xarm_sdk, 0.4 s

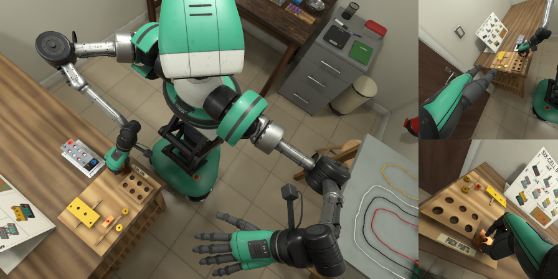R 397 -67 882, 0 0 -100, 100 0 0, 8, tips 15 31 124, 16 63 125, 6 43 74, -10 40 66, -21 39 60. L 342 387 1222, -17 -9 -98, -79 61 8, 49, tips 69 -87 87, 34 -146 93, 6 -157 98, -23 -147 95, -49 -123 82. Base. Camera 439 268 1798, -39 -15 -91, -62 77 14
right.set_servo_cartesian([397.3, -67.4, 881.9, -179.8, 0.3, 90.1])
right.set_gripper_position(68)
right.move_thumb(14.6, 30.6, 124.3)
right.move_index(15.5, 63.2, 125.0)
right.move_middle(6.5, 43.4, 74.0)
right.move_ring(-9.7, 40.1, 65.7)
right.move_little(-21.3, 38.9, 59.7)
left.set_servo_cartesian([342.4, 387.4, 1222.5, 175.1, -10.0, -126.8])
left.set_gripper_position(433)
left.move_thumb(69.0, -87.5, 86.7)
left.move_index(33.9, -145.9, 93.4)
left.move_middle(5.7, -156.8, 97.7)
left.move_ring(-23.0, -146.8, 95.1)
left.move_little(-49.0, -123.5, 81.9)
base.move(0.0, 0.0, 0.0)

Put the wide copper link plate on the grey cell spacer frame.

right.set_servo_cartesian([397.4, -67.1, 881.0, -179.9, 0.2, 90.1])
right.set_gripper_position(12)
right.move_thumb(14.6, 35.6, 124.3)
right.move_index(15.5, 60.2, 125.0)
right.move_middle(6.3, 43.6, 73.7)
right.move_ring(-9.8, 40.8, 65.4)
right.move_little(-21.0, 38.9, 58.9)
left.set_servo_cartesian([342.2, 387.5, 1222.5, 175.2, -10.0, -126.8])
left.set_gripper_position(437)
left.move_thumb(68.8, -88.2, 86.8)
left.move_middle(5.1, -156.9, 97.6)
left.move_ring(-22.7, -147.9, 93.1)
left.move_little(-48.2, -124.0, 82.7)
